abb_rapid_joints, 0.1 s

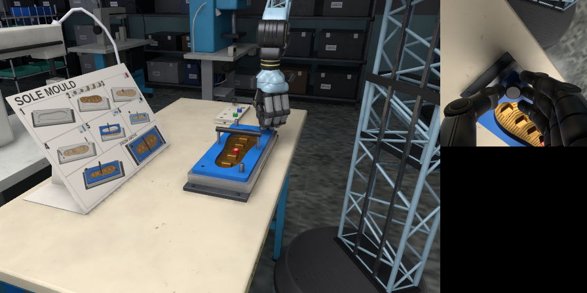R joints 84 109 40 125 42 -66 139, 362 -113 78, 0 0 -100, -20 98 0, 28, tips 0 -27 176, 30 18 177, 0 24 179, -30 19 177. Torso joints 976. Camera 773 834 454, -23 -88 -42, -97 26 0
MoveAbsJ [83.9,109.4,40.4,124.7,42.2,-66.5,139.0], vmax, fine, tool0;
g_MoveTo 27.9;
Set_thumb [0.0,-26.9,176.2];
Set_index [30.3,18.4,176.8];
Set_middle [0.0,24.3,178.6];
Set_ring [-30.3,18.9,176.8];
Set_torso [976.3];

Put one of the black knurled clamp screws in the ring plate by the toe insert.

MoveAbsJ [80.9,106.9,39.0,124.7,42.5,-63.6,132.0], vmax, fine, tool0;
g_MoveTo 31.0;
Set_thumb [0.0,-28.9,176.2];
Set_index [30.3,21.4,176.8];
Set_middle [0.0,26.9,178.6];
Set_ring [-30.3,22.0,176.8];
